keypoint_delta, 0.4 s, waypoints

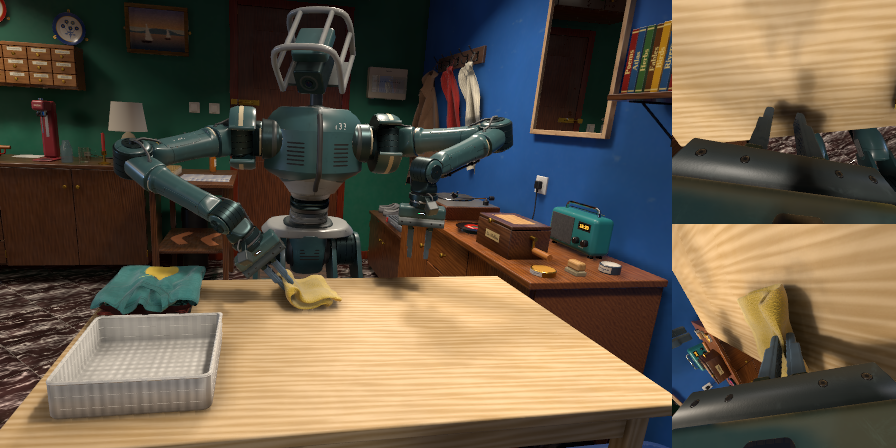R -99 384 979, 63 76 16, -74 64 -20, 8. L 223 320 1063, 0 100 1, -98 0 18, 29. Base. Camera 1229, 1 23 97, 100 -5 0

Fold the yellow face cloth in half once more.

R485516496502496500509492502 L500500500500500501500500499 B500500500
